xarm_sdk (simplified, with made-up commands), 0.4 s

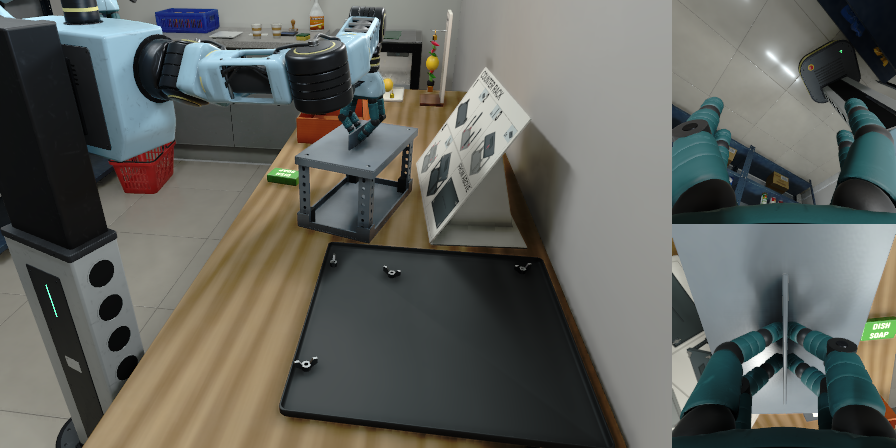R 352 -440 1044, -1 2 -100, -8 100 2, 0, tips 19 -5 130, 19 7 131, -19 7 130, -19 -6 130. L 311 269 1173, 0 0 -100, -48 -88 0, 112, tips 19 66 131, 19 -66 131, -19 -66 131, -19 66 131. Base. Camera -597 -903 1404, 76 42 -49, 49 -87 0
right.set_servo_cartesian([352.1, -440.1, 1044.4, 178.8, -0.7, -175.7])
right.set_gripper_position(0)
right.move_thumb(18.7, -5.5, 130.0)
right.move_index(18.6, 7.3, 130.8)
right.move_middle(-18.6, 7.1, 130.2)
right.move_ring(-18.6, -5.9, 130.4)
left.set_servo_cartesian([311.5, 269.4, 1173.5, -179.9, 0.0, -28.9])
left.set_gripper_position(850)
left.move_thumb(18.6, 66.1, 131.0)
left.move_index(18.6, -66.1, 131.0)
left.move_middle(-18.6, -66.1, 131.0)
left.move_ring(-18.6, 66.1, 131.0)
base.move(0.0, 0.0, 0.0)

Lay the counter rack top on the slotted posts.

right.set_servo_cartesian([351.6, -439.6, 1033.7, 178.8, -0.6, -175.7])
right.set_gripper_position(4)
right.move_thumb(18.7, 22.3, 110.6)
right.move_index(18.6, -34.7, 92.8)
right.move_middle(-18.6, -31.9, 96.7)
right.move_ring(-18.6, 32.1, 99.4)
left.set_servo_cartesian([311.6, 269.7, 1173.4, -179.8, 0.0, -28.9])
base.move(0.0, -0.1, 0.0)
